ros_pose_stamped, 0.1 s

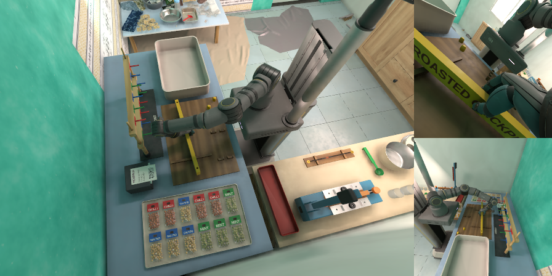R 456 80 53, -7 -10 -99, -99 -8 8, 13, tips 13 26 104, 17 51 105, 4 51 105. Base. Camera 492 569 1001, -13 -42 -90, -97 23 3
pose: {position: {x: 0.4558, y: 0.0802, z: 0.0527}, orientation: {x: 0.736, y: -0.674, z: 0.005, w: 0.060}}
gripper: {position: 0.0126}
thumb: {thumb_x: 0.0129, thumb_y: 0.0261, thumb_z: 0.1044}
index: {index_x: 0.0175, index_y: 0.0512, index_z: 0.1049}
middle: {middle_x: 0.0041, middle_y: 0.0514, middle_z: 0.1052}
base: {forward: 0.0000, left: 0.0000, turn_left: 0.000}

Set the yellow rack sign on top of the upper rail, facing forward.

pose: {position: {x: 0.4564, y: 0.0801, z: 0.0938}, orientation: {x: 0.738, y: -0.672, z: 0.005, w: 0.060}}
gripper: {position: 0.0004}
thumb: {thumb_x: 0.0149, thumb_y: 0.0474, thumb_z: 0.0964}
index: {index_x: 0.0169, index_y: 0.0387, index_z: 0.1004}
middle: {middle_x: 0.0042, middle_y: 0.0436, middle_z: 0.1017}
base: {forward: 0.0000, left: -0.0001, turn_left: 0.000}
